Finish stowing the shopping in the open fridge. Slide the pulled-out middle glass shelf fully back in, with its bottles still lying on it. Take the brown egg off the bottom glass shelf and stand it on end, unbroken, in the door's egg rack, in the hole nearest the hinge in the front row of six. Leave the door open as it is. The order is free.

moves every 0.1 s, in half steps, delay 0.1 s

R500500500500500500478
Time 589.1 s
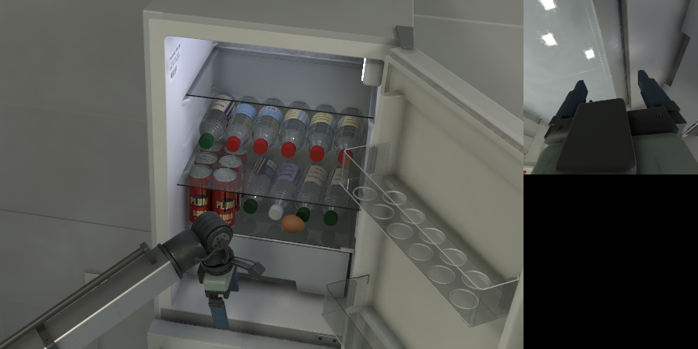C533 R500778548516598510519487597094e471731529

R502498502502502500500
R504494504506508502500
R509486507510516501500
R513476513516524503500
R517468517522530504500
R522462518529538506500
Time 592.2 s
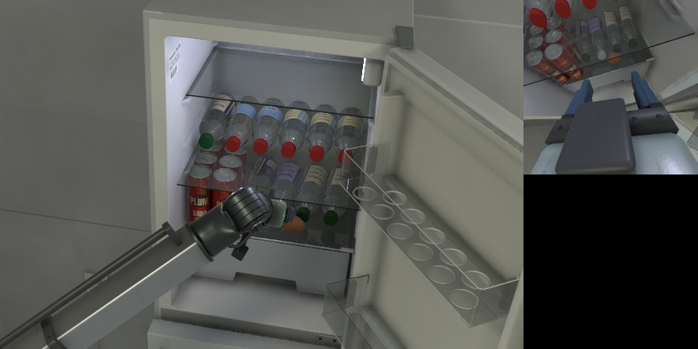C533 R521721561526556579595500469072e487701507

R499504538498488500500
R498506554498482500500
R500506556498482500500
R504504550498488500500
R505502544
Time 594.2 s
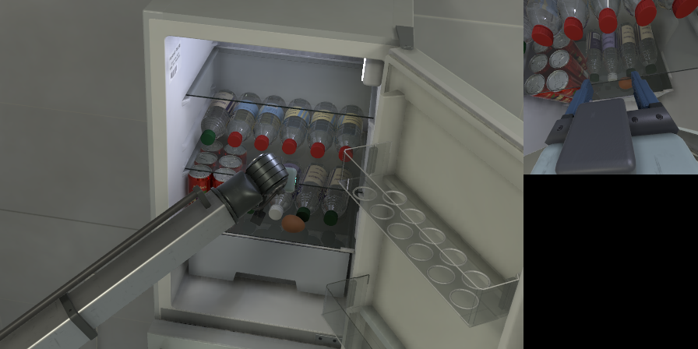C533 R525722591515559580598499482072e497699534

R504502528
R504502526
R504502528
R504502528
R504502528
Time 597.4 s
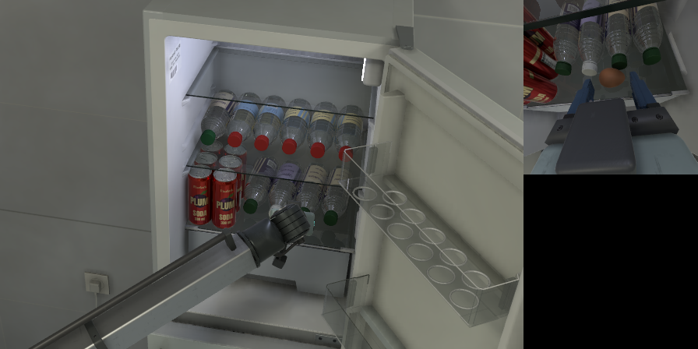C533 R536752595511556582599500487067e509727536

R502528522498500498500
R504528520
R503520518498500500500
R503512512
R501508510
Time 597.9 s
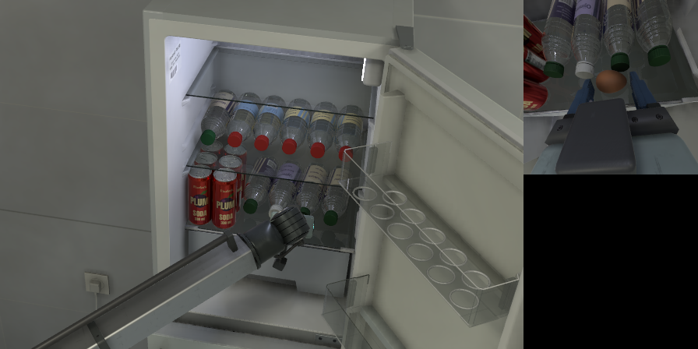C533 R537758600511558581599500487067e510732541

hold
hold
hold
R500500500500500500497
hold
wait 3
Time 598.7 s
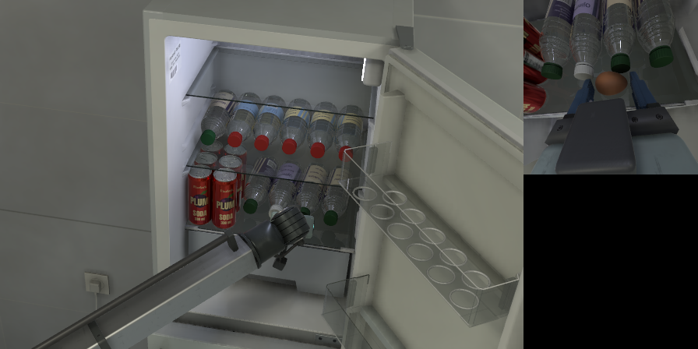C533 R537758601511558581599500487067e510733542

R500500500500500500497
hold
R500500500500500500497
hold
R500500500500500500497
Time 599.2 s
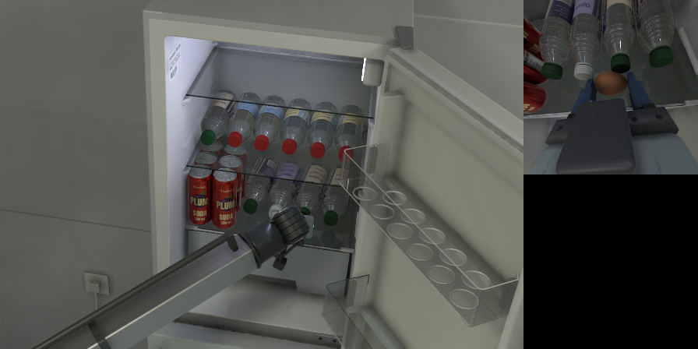C533 R537758601511558581599500487058e510733542

hold
R500500500500500500497
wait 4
R500496496
R497492486
R489490467
R482494447
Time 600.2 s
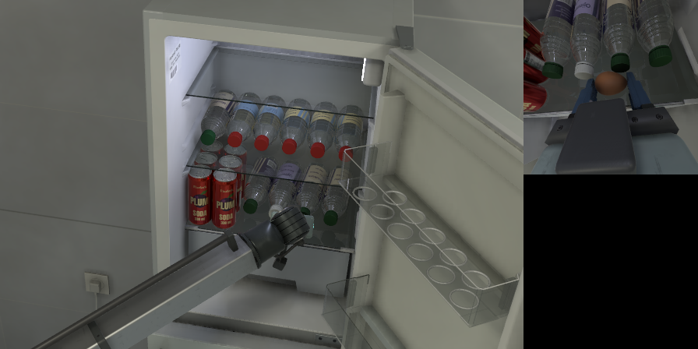C533 R537758600511558581599500487056e510732541

R474496426
R469504418
R464522423
R465544435
R468570452
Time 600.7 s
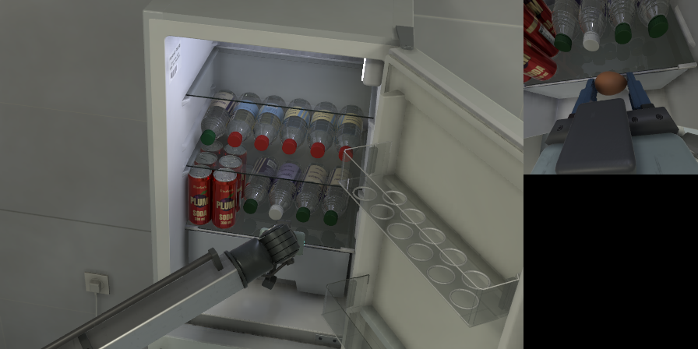C533 R530758582511558581599500487056e502733525

R474590470
R487598487
R496600494
R500594500
R500586500
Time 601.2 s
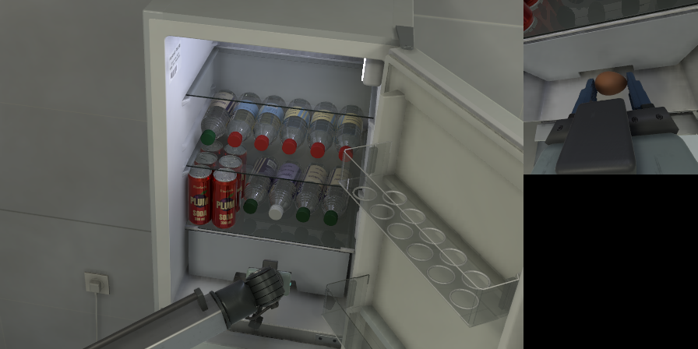C533 R524781575511558581599500487056e496753517

R500566500
R500548500
R500524498
R500514500
R500504500
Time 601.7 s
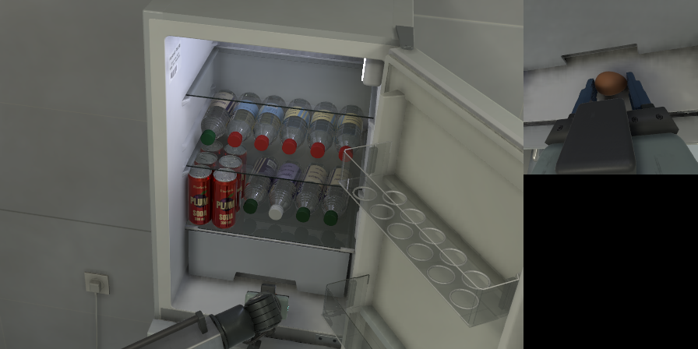C533 R524796575511558581599500487056e496767517

hold
hold
R500500500500500500512
hold
hold
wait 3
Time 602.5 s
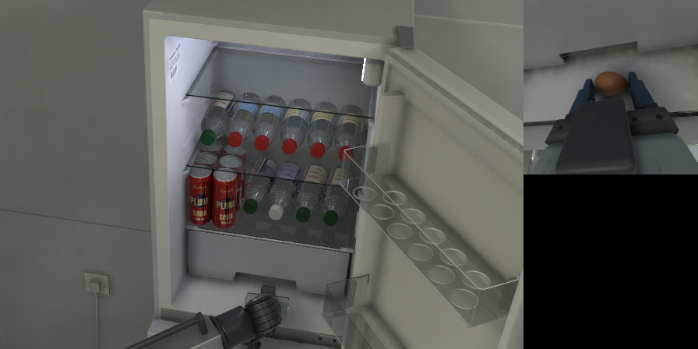C533 R524797575511558581599500487067e496768517

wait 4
R500492496500498498500
R500484494498494496500
R497474492493486492500
R497472492489476487500
R498474494484464477500
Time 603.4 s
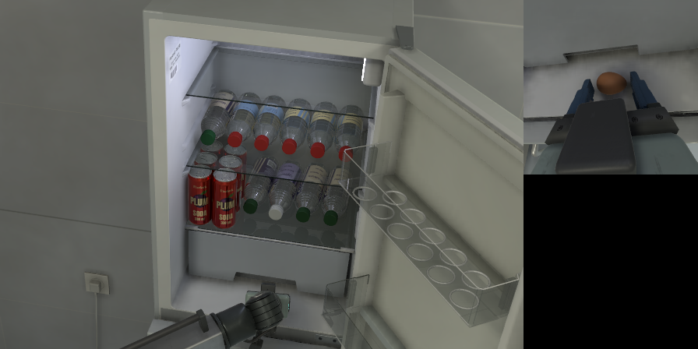C533 R524794574509559580600497491068e497765517

R500482498480454472500
R500486502476450470500
R500490502476448470500
R496492500475446468500
R494494500475446468500
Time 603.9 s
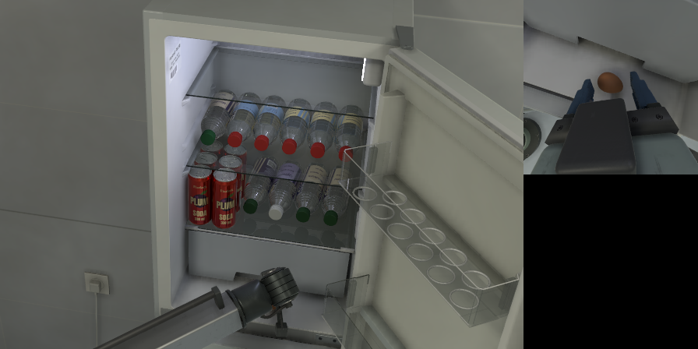C533 R524789573495573569592476532068e505753523

R486496501475446468500
R484498501476448470500
R482500499476448470500
R482500499478452472500
R486500499482464477500
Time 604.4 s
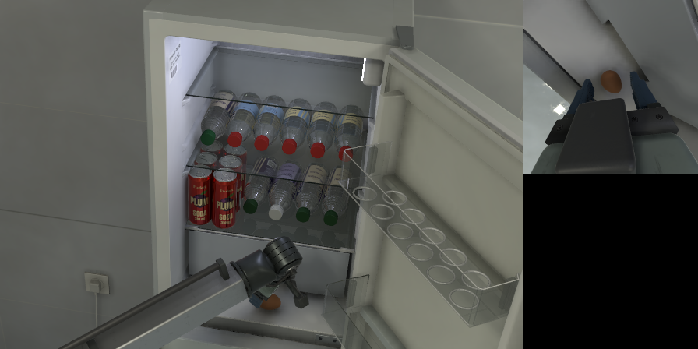C533 R521788573490588547557467575068e506744535

R492498499489476485500
R496498500495488492500
hold
hold
hold
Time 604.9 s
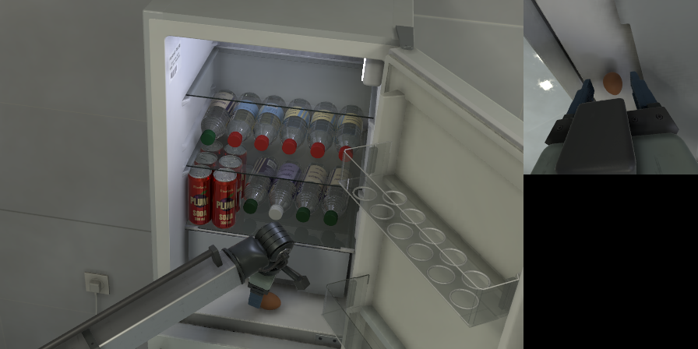C533 R518788573492593537537469587068e502741540

R500508502498496500497
R498518504498490500500
R499528508500484500500
R497530508500484500500
R497528510500488502497
R497524508
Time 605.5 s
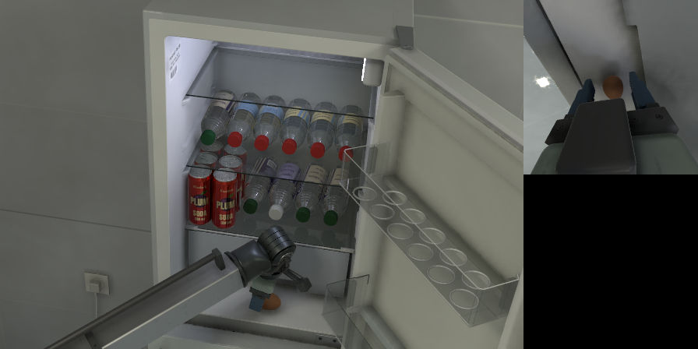C533 R518793575489593535529469591065e504746542

R498516506500498500497
R498510504
R500504502500500500497
hold
R500500498500500500497
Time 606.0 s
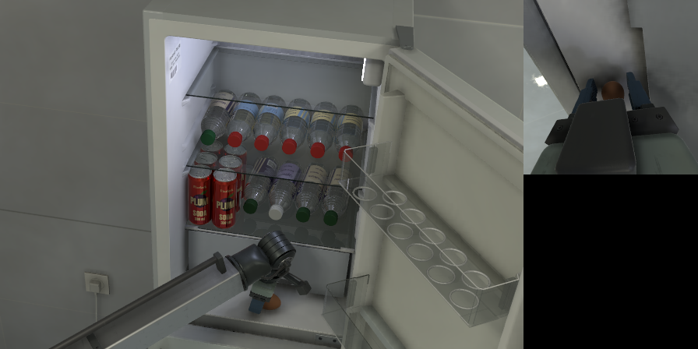C533 R518797576488593535526469592056e504749543

hold
hold
hold
R500500500500500500497
hold
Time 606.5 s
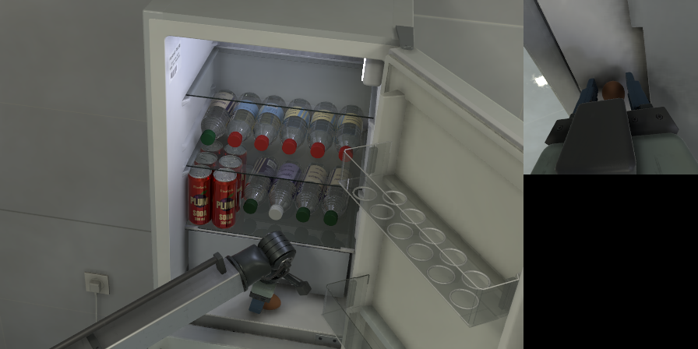C533 R518797576488593535526469592050e504749543

R500500500500500500497
hold
R500500500500500500497
hold
R500500500500500500497
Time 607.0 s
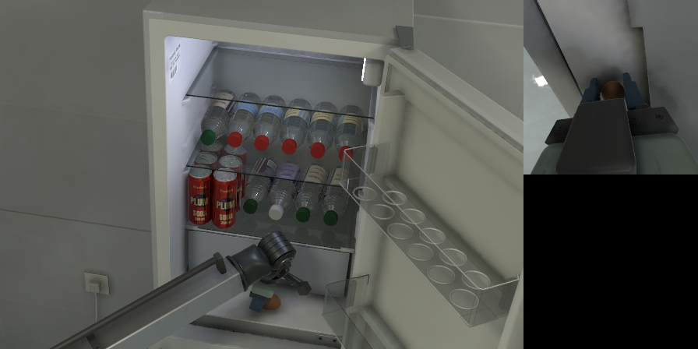C533 R518797576488593535526469592044e504749543

hold
R500500500500500500497
hold
R500500500500500500497
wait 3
R500496500
R500490498500502500500
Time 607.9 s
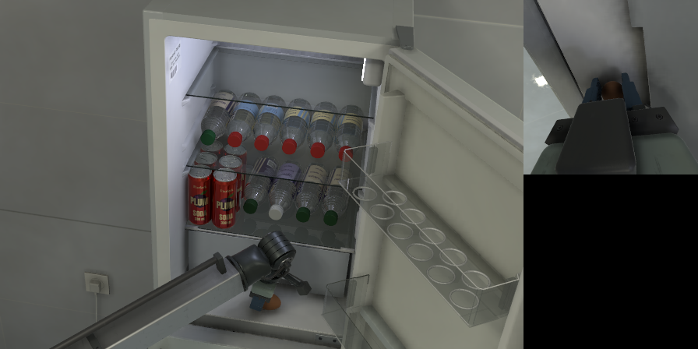C533 R518797576488593535526469592039e504749543

R501476490500506500500
R504460480500512500500
R511436463502526498500
R516416451502538498500
R517400436504548498500
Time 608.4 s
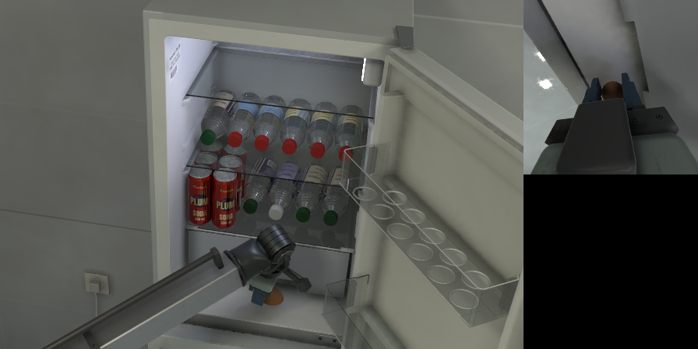C533 R519786570493593537538468587039e503742539

R521394430506554498500
R516394426508556497500
R514390427508556497500
R512392425510556499500
R510392427514556499500
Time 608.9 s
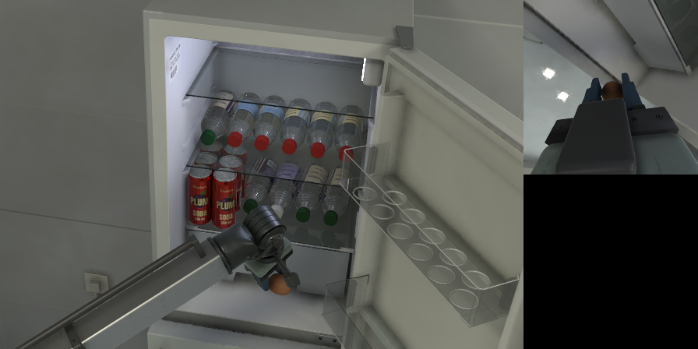C533 R523759552514590540573463558039e496719520

R513390433516556499500
R517384438518556499500
R522380450520556498500
R524376452522556498500
R523374456524556498500
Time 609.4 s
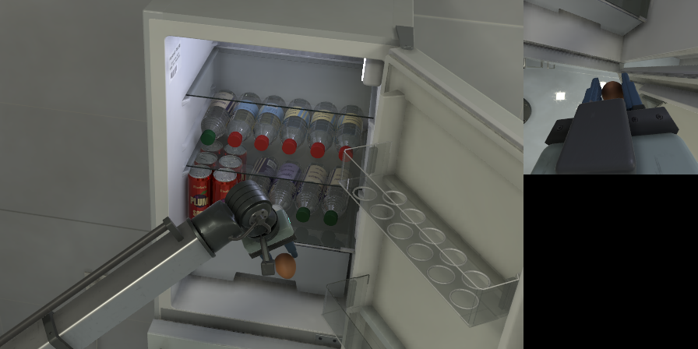C533 R527729536536584542590457509039e488696504

R521378456526552500500
R515376455530550500500
R512372449532550497500
R506376451532548497500
R506374449532548497500
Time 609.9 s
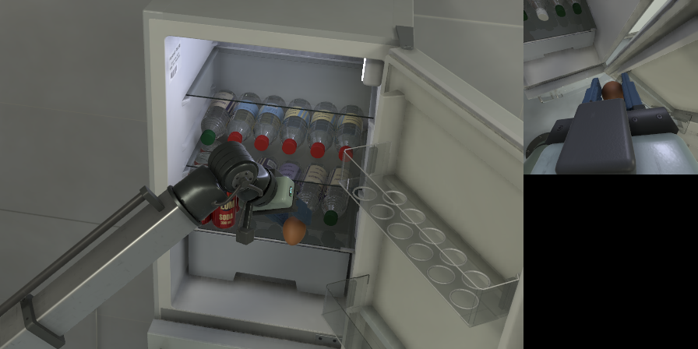C533 R531697524556572541582461458039e481672494

R508380453532544497500
R515388457532540497500
R527392462534536497500
R538400467532532497500
R542404469530530496500
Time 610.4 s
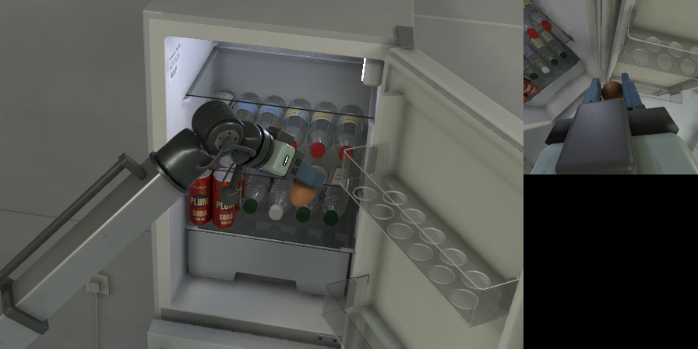C533 R535667513571560537559477423039e476651486

R542410473528528496500
R538414473528526496500
R534422473526522496500
R527442480520516496500
R517464489512510497500
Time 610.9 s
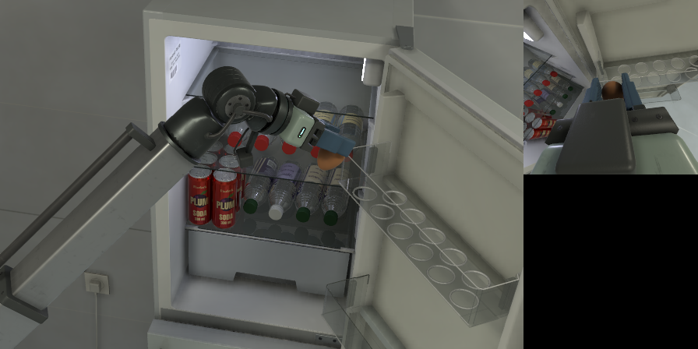C533 R545645505581549533539497408039e481635481

R508482495506506498500
hold
hold
hold
R510502505
R525502510500498500500
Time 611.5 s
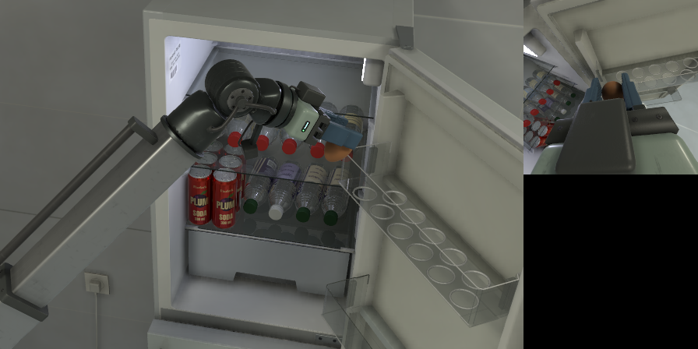C533 R547641504583547531536500407039e482632480

R546502518502496500500
R558504522502496498500
R562512525
R554520522500498500500
R542532519498498506500
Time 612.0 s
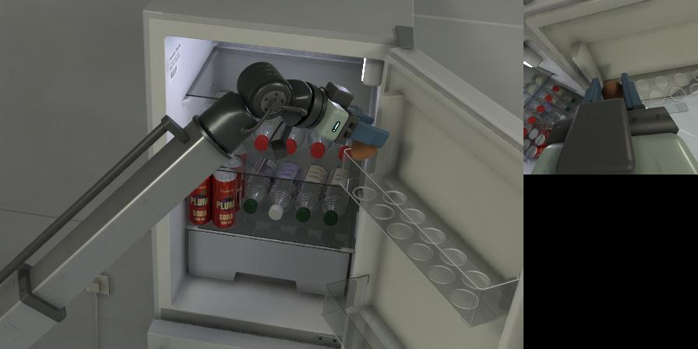C533 R559643509582546534538500407039e493633483

R529544512495500510500
R515554507491500517500
R506560502490500521500
R502554500492500521500
R500544500495500514500
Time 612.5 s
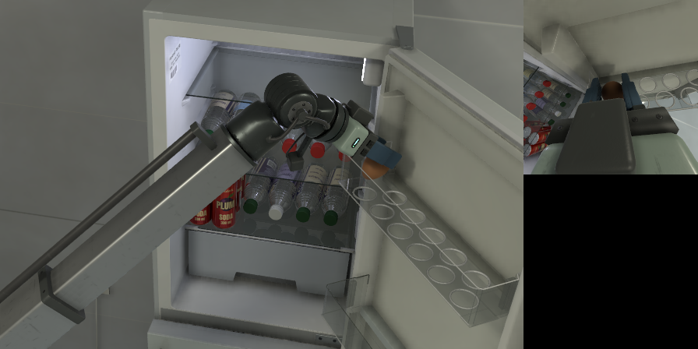C533 R565656511575558531538500408039e503638487

R498530500497500508500
R498520500498500504500
R500514500
R500510500500500502500
hold
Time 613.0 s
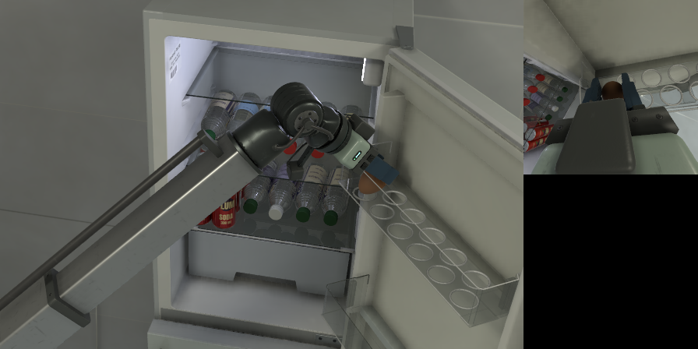C533 R565663511572563530538500408039e505642488

hold
hold
R500500500500500500508
hold
hold
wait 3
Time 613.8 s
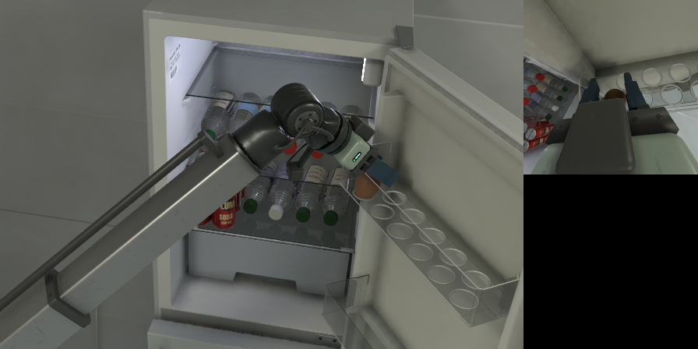C533 R565663511571563530538500408047e505642488

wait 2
R488486495500500500460
R473472488500500500460
R452452480500500500460
R442444476
R438440473500500498460
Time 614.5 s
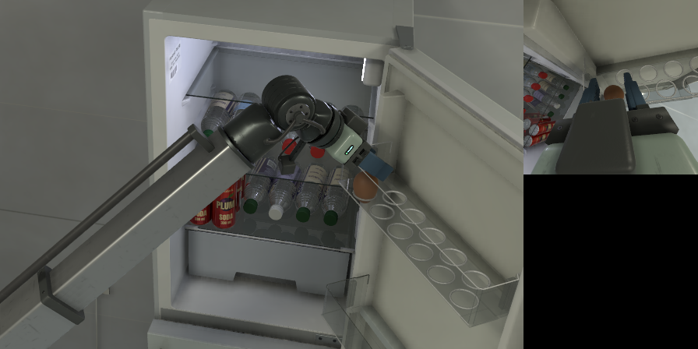C533 R560658509571563530538500408042e500637486

R442452474502500494467
R454490478505500486500
R467530483510500477500
R479560486514500469500
R481570487515500465500
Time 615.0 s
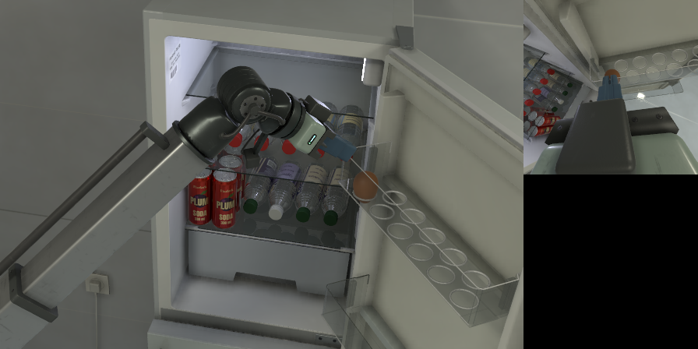C533 R547651504577555532538500408000e485637480

R487578491515500463500
R494580494515500463500
R502584498515500465500
R514582503515500465500
R529568512513500467500
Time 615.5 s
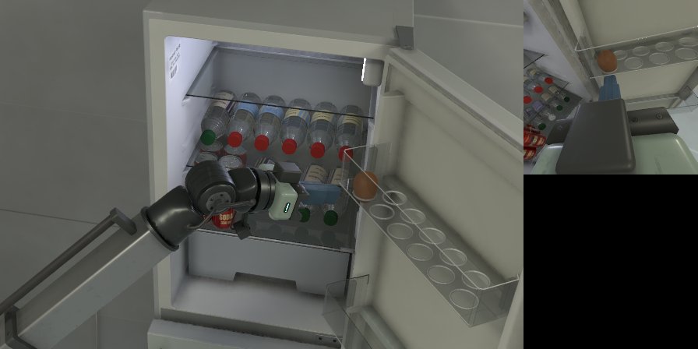C533 R544671502590523537538500408000e473673474

R542548519512500471500
R552520522509500481500
R556504524505500492500
R546496518
R533496513500500498500
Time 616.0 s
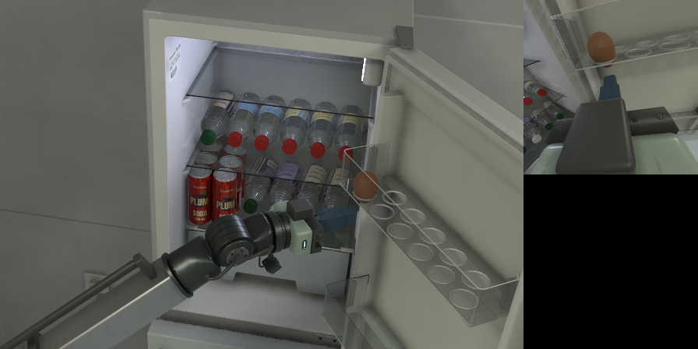C533 R555682506592501538538500408000e481694477

R517492507
R506492504
R500490500
R500492500
R498494502
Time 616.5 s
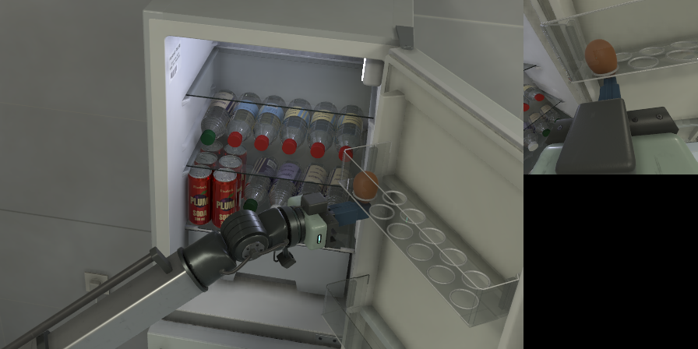C533 R559680508592500538538500408000e486693479

R498498506
R499500508
R499500508
R498502506
R500504502
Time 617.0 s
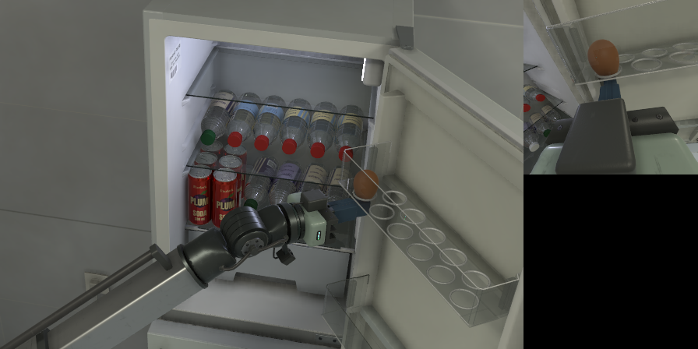C533 R559679509592500538538500408000e486692481

R500506500
R500506500
R500508500
R500508500
R500506500
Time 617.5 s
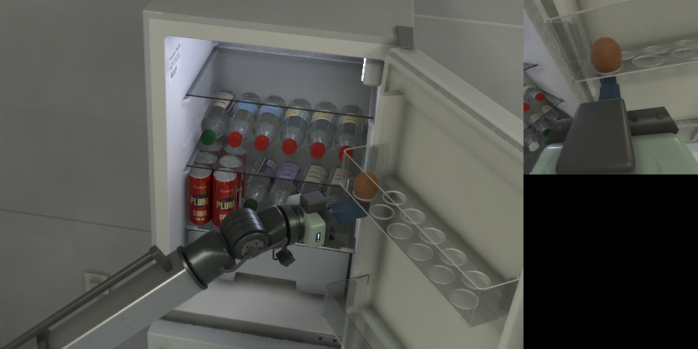C533 R559681509592500538538500408000e486694481

hold
hold
hold
hold
R485502493500500500540
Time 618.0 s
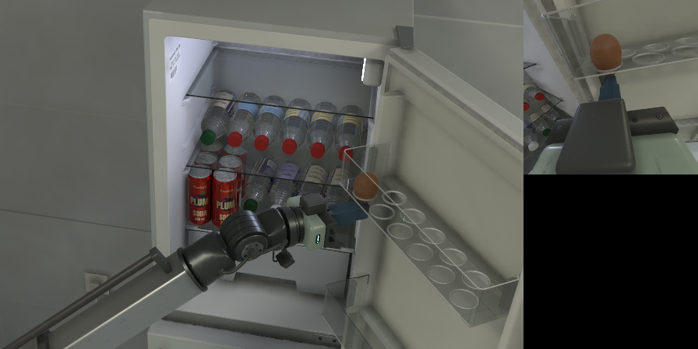C533 R559681509592500538538500408000e485694481

R469504484500500502540
R446504474500502502540
R431504467498502506540
R413498461495500514540
R409494459490500523540
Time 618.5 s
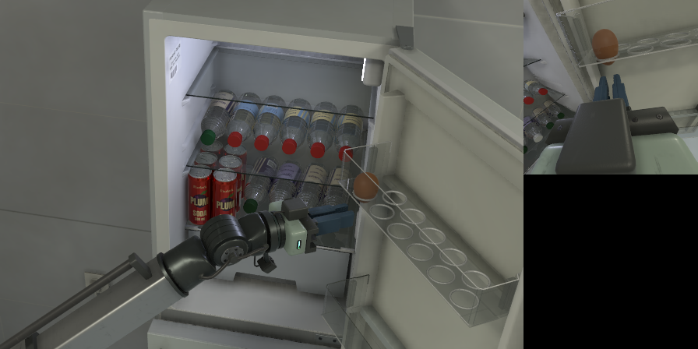C533 R549682505593502538538500407017e476695477

R402488458486500529540
R405488459486500531536
R421490466490500527500
R442494476491500519500
R471496488
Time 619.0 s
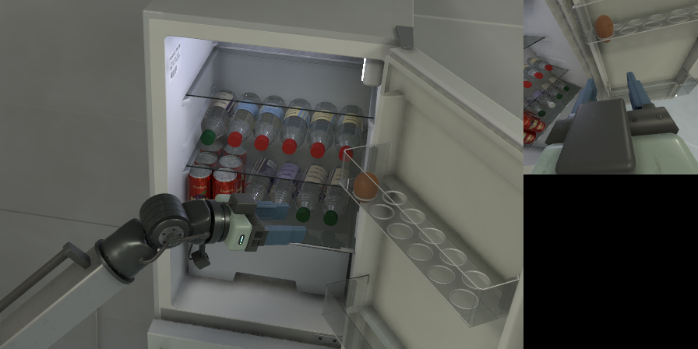C533 R525680495589527536538500407062e455680468

R490498497498500504500
hold
hold
hold
hold
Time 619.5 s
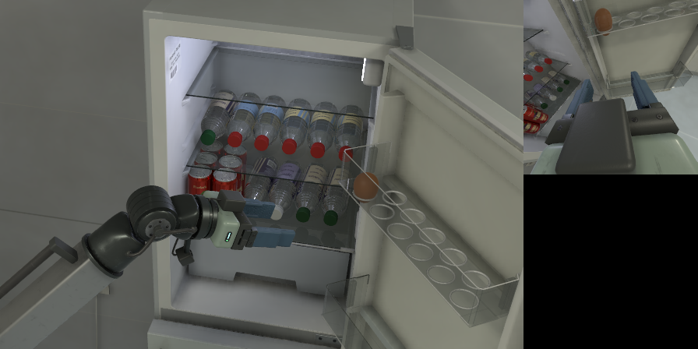C533 R521679493588532536538500407071e453677467

hold
hold
hold
hold
hold
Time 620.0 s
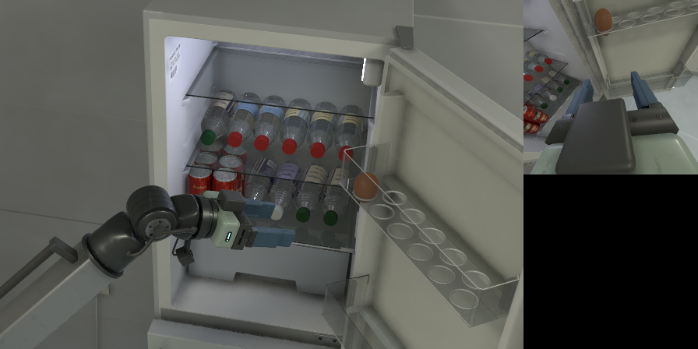C533 R521679493588531536538500407071e453677467

hold
hold
hold
hold
hold
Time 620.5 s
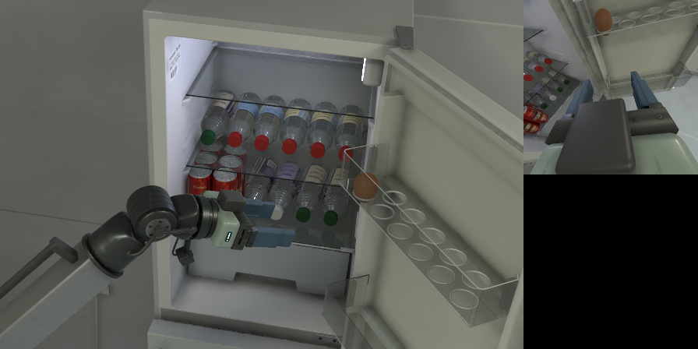C533 R521679493588531536538500407071e453677467

done
